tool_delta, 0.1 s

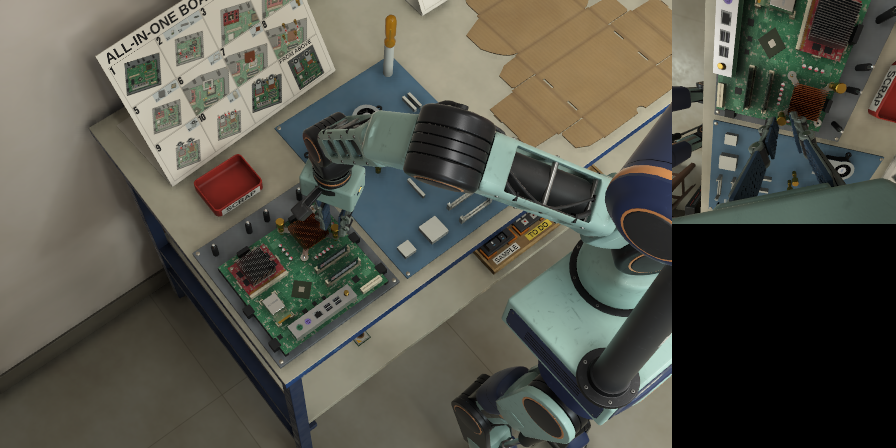R -28 1448 766, 0 100 2, -92 -1 39, 23. Base. Camera 1521, -2 88 47, 100 2 0

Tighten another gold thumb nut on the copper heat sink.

R500499500500501446500 B500500500
